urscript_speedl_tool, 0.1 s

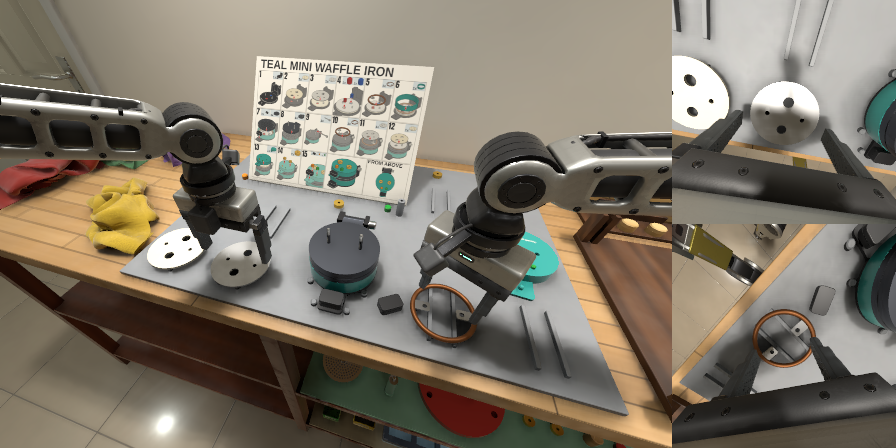R 168 341 219, 0 100 0, -69 0 72, 71. L -178 345 319, 0 100 0, 96 0 -27, 110. Base. Head 1 42. Camera 405, 0 67 74, 100 0 0

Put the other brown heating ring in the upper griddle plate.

speedl(in_tool([0.001, 0.001, 0.010, 0.00, 0.00, 0.00]), a=5) # right
rq_move(9) # right
speedl(in_tool([0.004, 0.003, 0.065, 0.00, 0.00, 0.04]), a=5) # left
rq_move(1) # left
set_base([0.000, 0.000, 0.00])
set_head([0.00, 0.00])
